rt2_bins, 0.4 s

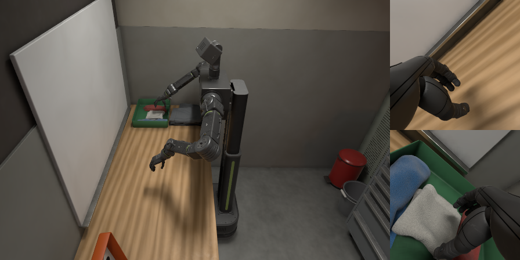R 433 -470 108, 7 -1 -100, 99 -13 7, 70, tips 12 -2 105, 18 80 106, 4 81 106, -10 81 102, -23 81 89. L 377 308 163, -1 0 -100, -100 -1 1, 30, tips 13 -18 104, 17 -61 105, 3 -61 105, -11 -61 102, -23 -62 92. Base. Camera 208 1424 1254, -3 -81 -59, -100 2 2

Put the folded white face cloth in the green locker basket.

0 120 142 158 131 141 106 33 128 128 128 128 128 128 128 128 128 128 128 128 128 128 128 128 128 128 128 128 128 158 128 128 128 128 128 128 128 128 128 128 128 128 128 128 128 128 128 128
